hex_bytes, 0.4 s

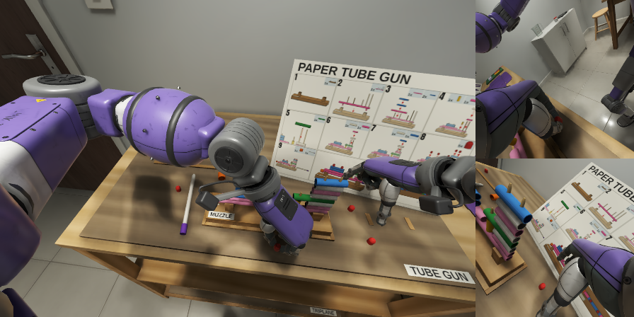R 281 361 230, 0 100 0, -23 0 97, 71, tips 15 -12 123, 15 105 124, 6 44 74, -10 40 66. L 79 379 132, 0 100 0, -84 0 54, 0, tips 15 -36 124, 16 -58 125, 7 -44 69, -10 -40 60. Base. Head 28 46. Camera 432, 0 72 69, 100 0 0

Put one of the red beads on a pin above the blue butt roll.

80080080080080080041680080080080080080080080080080080080065673C40B7FF7FE33BFFF8008008008008008008017FE7D78007F67E0800800800800800
